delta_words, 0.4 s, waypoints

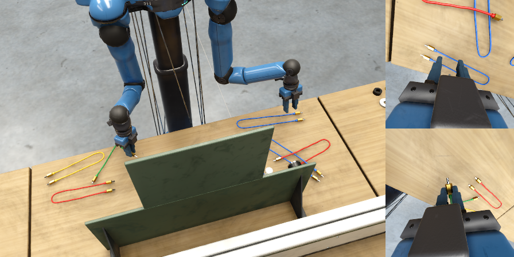R -350 1315 801, 2 98 -19, -47 -16 -87, 15. L 389 1340 1035, 10 97 -24, -91 0 -41, 37. Base. Camera 1473, -5 82 57, 100 6 0

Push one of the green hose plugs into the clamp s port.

R right 6 up 19 near 5 tipnear 5 ccw 40 tipleft 8 close 15 L right 0
